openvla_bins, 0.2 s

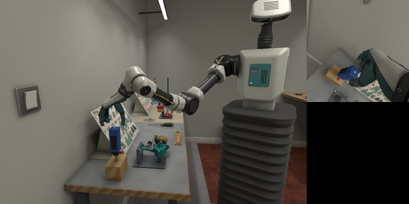R -174 89 759, 0 94 34, -100 -1 3, 62, tips 15 3 125, 19 92 126, 4 69 117, -12 73 118, -27 81 110. Base. Camera 1300, -2 -98 -21

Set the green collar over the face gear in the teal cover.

128 128 128 128 128 128 186 128 121 127 126 134 127 129 117 106 129 113 101 132 105 102 128 128 128
